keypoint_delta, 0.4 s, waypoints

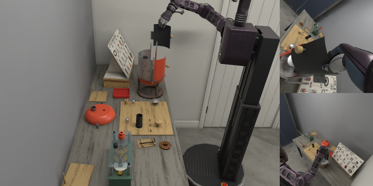R 177 492 1688, -35 94 3, -35 -10 -93, 0, tips 9 34 104, 19 44 105, 4 44 104, -10 44 103, -22 46 91. Base. Camera 983, 1 52 85, 100 -3 0

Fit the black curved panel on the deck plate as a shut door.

R501522501500501496501501496t505532482i496481489m500491495r501495497l500499500 B500500500
